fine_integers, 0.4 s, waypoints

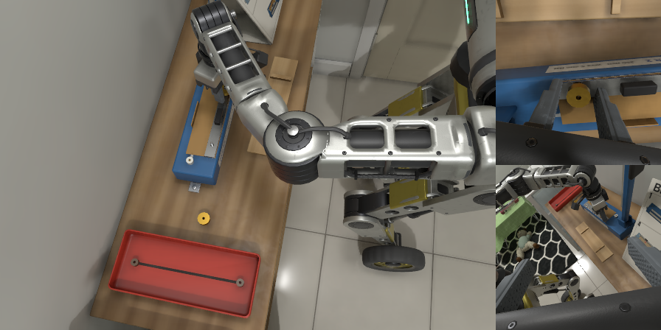R 303 -308 406, 33 79 -52, 83 -50 -23, 110. L 507 -1 70, 0 0 -100, 39 92 0, 38. Base. Camera 351 489 847, 10 -38 -92, -99 -11 -6
30316,-30809,40609,-20579,-9934,-9607,11000,50657,-144,7006,6304,30737,-9,3808,0,0,0

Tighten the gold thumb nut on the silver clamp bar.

30312,-30810,40595,-20578,-9934,-9607,11000,50657,-149,7006,-7470,30475,39,3808,-20,1,1
